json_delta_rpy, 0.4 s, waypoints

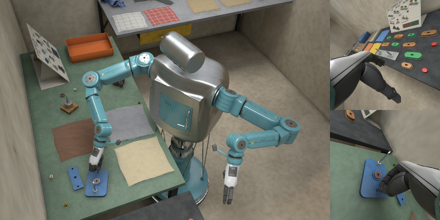R 544 -200 65, 0 0 -100, 99 10 0, 1, tips 14 36 124, 20 47 123, 3 58 125. L 400 430 282, 0 0 -100, -88 -47 0, 96, tips 15 12 123, 21 -106 124, 4 -106 125. Base. Camera 1139 559 1512, -58 -36 -73, -55 83 3

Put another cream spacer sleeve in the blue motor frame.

{"right": {"position": {"x": 0.0, "y": 0.0, "z": -3.7}, "grip": 0.00, "thumb": {"thumb_x": -1.5, "thumb_y": 11.5, "thumb_z": -4.0}, "index": {"index_x": 0.4, "index_y": -2.9, "index_z": -0.9}, "middle": {"middle_x": 1.1, "middle_y": -9.6, "middle_z": -4.6}}, "left": {"position": {"x": 0.1, "y": 0.0, "z": 0.0}}}
